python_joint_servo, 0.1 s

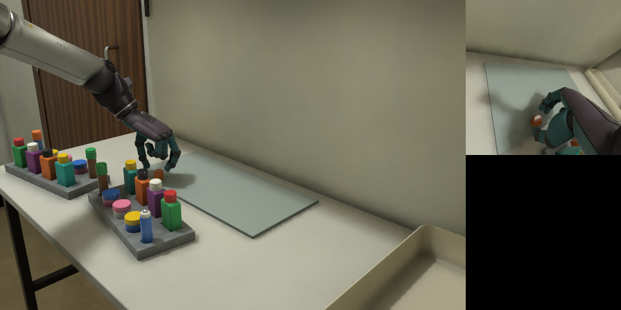R joints -48 43 -32 82 -19 53 89, 601 162 46, 0 0 -100, 59 -80 0, 36, tips 15 21 124, 23 72 125, 7 72 125, -10 40 66, -21 39 60. Torso joints 633. Base. Camera 32 -572 430, 70 61 -37, 66 -75 1
arm.servo_j([-0.845, 0.748, -0.558, 1.433, -0.330, 0.931, 1.559])
arm.gripper.move(0.036)
arm.move_thumb(0.015, 0.021, 0.124)
arm.move_index(0.023, 0.072, 0.125)
arm.move_middle(0.007, 0.072, 0.125)
arm.move_ring(-0.010, 0.040, 0.066)
arm.move_little(-0.021, 0.039, 0.060)
torso.move(0.633)
base.move(0.000, 0.000, 0.000)

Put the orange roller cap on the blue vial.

arm.servo_j([-0.847, 0.750, -0.558, 1.438, -0.330, 0.924, 1.564])
arm.move_little(-0.021, 0.039, 0.059)
